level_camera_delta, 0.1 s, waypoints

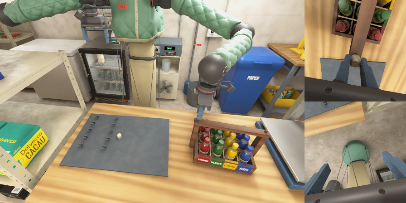R -309 245 856, 0 100 0, -98 0 18, 110. L 193 426 445, 0 100 0, -26 0 -97, 21. Base. Camera 643, 0 62 78, 100 1 0

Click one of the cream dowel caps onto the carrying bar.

R501500500500500500500 L499512500500500499479 B500499500
